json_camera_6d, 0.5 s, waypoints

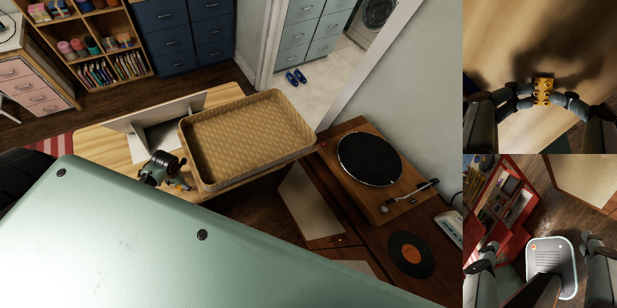R 207 445 787, -14 -12 98, 86 49 18, 126, tips 0 -75 146, 12 74 147, -12 74 147. L -228 137 855, -2 47 89, 85 47 -23, 19, tips 0 21 129, 12 -15 130, -12 -15 130. Base. Camera 1669, 0 -47 -88
{"right": {"position": [0.207, 0.445, 0.787], "rotation": [0.500, -0.865, -0.034, 0.855, 0.487, 0.177], "gripper": 0.126, "thumb": [0.000, -0.075, 0.146], "index": [0.012, 0.074, 0.147], "middle": [-0.012, 0.074, 0.147]}, "left": {"position": [-0.228, 0.137, 0.855], "rotation": [0.526, -0.749, 0.403, 0.850, 0.473, -0.232], "gripper": 0.019, "thumb": [0.000, 0.021, 0.129], "index": [0.012, -0.015, 0.130], "middle": [-0.012, -0.015, 0.130]}, "base": [0.000, 0.000, 0.000]}

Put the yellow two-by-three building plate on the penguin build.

{"right": {"position": [0.207, 0.446, 0.786], "rotation": [0.500, -0.866, -0.034, 0.855, 0.487, 0.176], "gripper": 0.126, "thumb": [0.000, -0.075, 0.146], "index": [0.012, 0.074, 0.147], "middle": [-0.012, 0.074, 0.147]}, "left": {"position": [-0.274, 0.085, 0.802], "rotation": [0.302, -0.941, 0.153, 0.950, 0.311, 0.035], "gripper": 0.004, "thumb": [0.000, 0.015, 0.127], "index": [0.012, -0.010, 0.128], "middle": [-0.012, -0.010, 0.128]}, "base": [0.000, 0.000, 0.000]}
